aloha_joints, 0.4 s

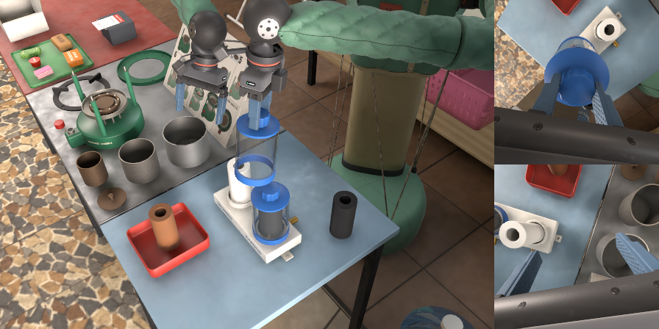R joints -26 115 26 121 -91 67 56, 680 -470 255, 31 -11 -94, -17 -98 6, 104. L joints 103 0 -82 72 -86 95 155, 805 -275 380, 12 -7 -99, -98 14 -13, 43. Torso joints 667. Base. Camera 1513 -63 1002, -66 -23 -72, -28 96 -5
[1.798, 0.001, -1.438, 1.260, -1.500, 1.654, 2.698, 0.39, -0.459, 1.998, 0.447, 2.118, -1.593, 1.172, 0.969, 0.94, 0.667, 0.000, 0.000, 0.000]

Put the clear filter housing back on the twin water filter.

[1.782, -0.124, -1.444, 1.178, -1.423, 1.728, 2.803, 0.28, -0.266, 1.797, 0.354, 2.092, -1.680, 1.360, 0.789, 1.00, 0.668, 0.000, 0.000, 0.000]
